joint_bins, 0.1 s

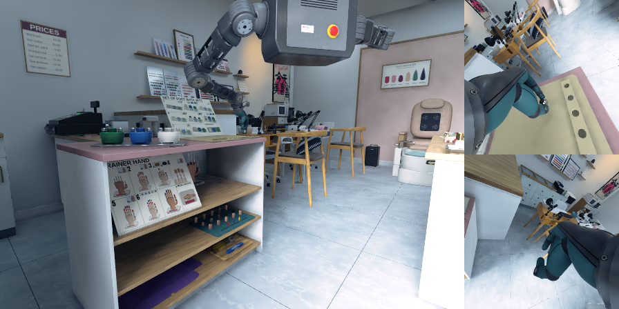R joints 98 70 -75 110 76 -82 40, 544 -333 1260, 1 0 -100, 100 -1 1, 11, tips 17 29 107, 17 65 108, 7 44 74, -10 40 66. L joints 51 34 -77 87 48 -43 17, 566 74 846, 0 0 -100, -76 65 0, 5, tips 15 -32 124, 16 -61 125, 7 -44 63, -10 -43 56. Torso joints 427. Base. Camera -900 531 916, 96 -25 -15, -25 -97 0

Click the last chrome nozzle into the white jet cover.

128 128 128 128 128 128 128 29 128 128 128 128 128 128 128 128 128 128 128 128 129 140 126 143 127 127 135 0 128 128 128 128 128 128 128 128 128 128 128 128 128 128 128 128
